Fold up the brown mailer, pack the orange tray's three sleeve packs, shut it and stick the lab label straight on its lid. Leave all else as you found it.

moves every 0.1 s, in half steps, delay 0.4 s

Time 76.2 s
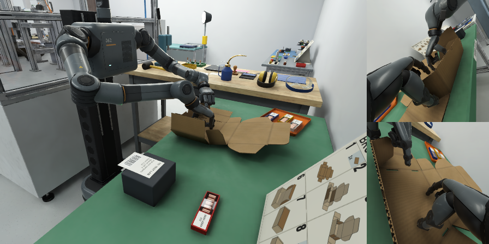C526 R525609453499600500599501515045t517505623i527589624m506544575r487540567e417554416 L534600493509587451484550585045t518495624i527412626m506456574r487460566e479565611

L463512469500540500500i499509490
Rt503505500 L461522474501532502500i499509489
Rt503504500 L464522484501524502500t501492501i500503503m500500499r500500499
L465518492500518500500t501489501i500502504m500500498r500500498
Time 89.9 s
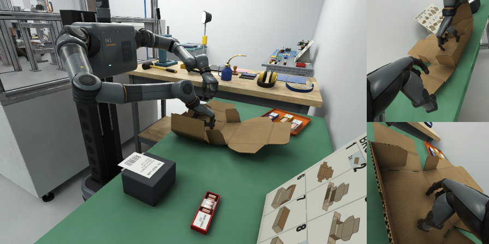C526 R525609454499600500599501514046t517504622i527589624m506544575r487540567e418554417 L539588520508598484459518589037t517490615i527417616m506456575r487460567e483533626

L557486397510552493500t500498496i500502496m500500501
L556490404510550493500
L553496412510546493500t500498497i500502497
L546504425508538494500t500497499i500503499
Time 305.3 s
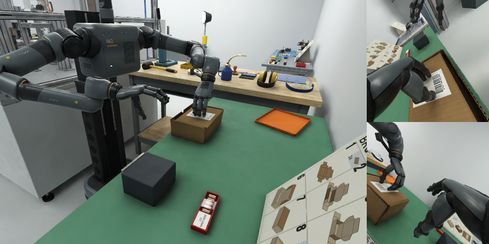C526 R474573423566574491573433489096t517487622i529606623m506607625r482607621e337544422 L522588461500600499531501595038t516481624i526426624m506426624r485426621e516535572

L500524500
L501506502
L504496499
L522488490t501500500e502488489
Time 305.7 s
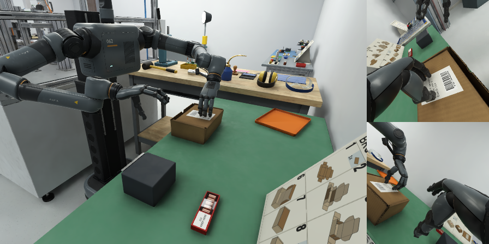C526 R474573423566574491573433489096t517487622i529606623m506607625r482607621e337544422 L527588458499600498531502595039t516481624i526426624m506426624r485426621e516535568

L536484481
L528492484
L513506491
L505518497
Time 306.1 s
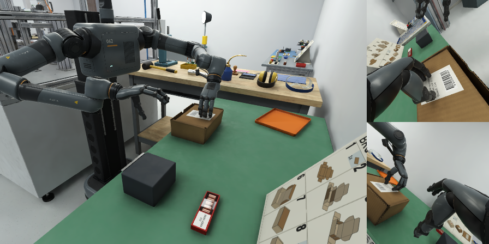C526 R474573423566574491573433489096t517487622i529606623m506607625r482607621e337544422 L528588458499600499531501595038t516481624i526426624m506426624r485426621e516536567

L501524502
L501506502
L501492502
L500474500498498501500
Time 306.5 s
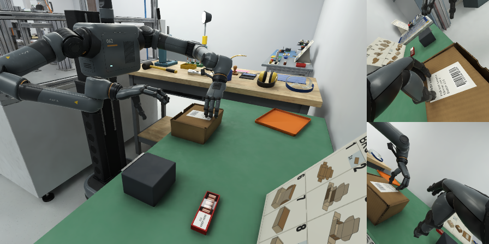C526 R474573423566574491573433489096t517487622i529606623m506607625r482607621e337544422 L533587455499600498531502595038t517481624i526426624m506426624r485426621e516534562

L502460503496496501500t500504500i500497500m500497500r500497500
L508456523t500505500i500495500m500495500r500495500
L519458547t500503500i500497500m500498500r500497500
L531460568497494502500t500506500i501494500m500494500r499493500
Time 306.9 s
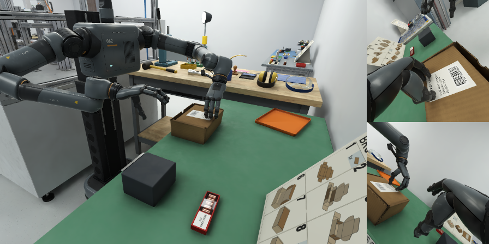C526 R474573423566574491574433489096t517487622i529606623m506607625r482607621e337545422 L533587455499600499531502595038t517480623i526426624m506426624r485426621e516535562

L539460582494486502500t500503500i500498500m500498500r500498500e495474583
L543462594491476501500t500507500i501493500m500493500r499493500e486472598
L543466598489470502500t500502500i500498500m500498500r500499500e476470602
L544474603487464502500t500506500i501494500m500494500r499494500
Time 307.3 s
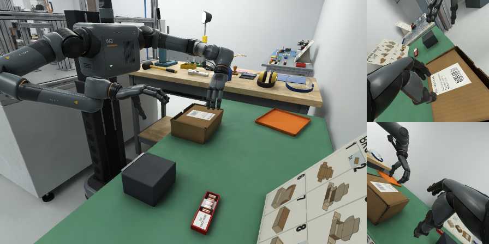C526 R474573423566574491573433489096t517487622i529606623m506607625r482607621e337544422 L536577462500600496529504596046t517484623i526422624m506422624r485422621e517532568

L547478603485458503500t500502500i500499500m500498500r500498500
L541484591487462502500t500507500i501494500m500493500r499493500
L533486572489470502500t500511500i501490500m500490500r499490500
L518492538494484502500t500515500i501485500m500485500r499488500
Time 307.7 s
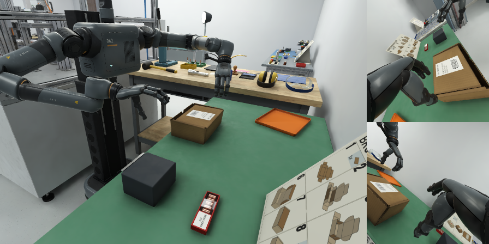C526 R474573424566574491573433490096t517487622i529606623m506607625r482607621e337545422 L546569483501599488510512599057t517490623i527416625m506416624r484416621e514526589

L505498511t500516498i501485499m500484500r499484500
hold
Li500495499
hold
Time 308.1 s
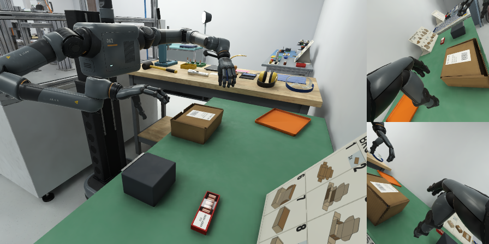C526 R474573424566574491573433490096t517487622i529606623m506607625r482607621e337545422 L554566501504598479484521596076t517500624i528407625m506407625r483407621e504518609

hold
L500500500
hold
hold
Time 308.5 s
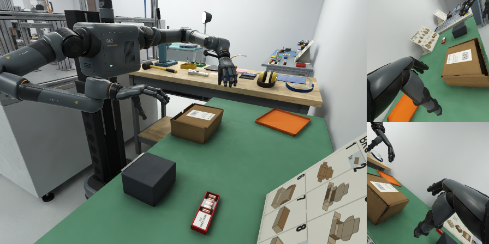C526 R474573423566574491573433489096t517487622i529606623m506607625r482607621e337544422 L554566501504598479484521596096t516512622i529394623m506393625r482393621e503517610

hold
hold
hold
hold
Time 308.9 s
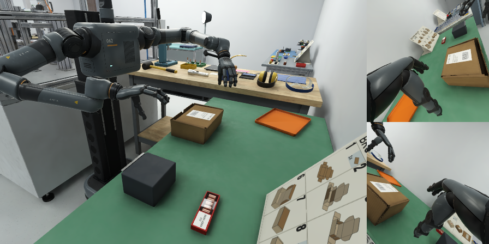C526 R474573423566574491573433489096t517487622i529606623m506607625r482607621e337544422 L554566501504598479484521596096t516513622i529394624m506393625r482393621e503517610

hold
hold
hold
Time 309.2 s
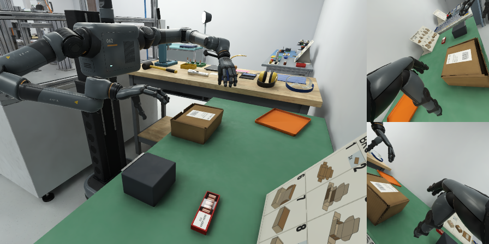C526 R474573424566574491573433489096t517487622i529606623m506607625r482607621e337544422 L554566501504598479484521596096t516513622i529394624m506393625r482393621e503517610

hold
hold
hold
hold
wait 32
done
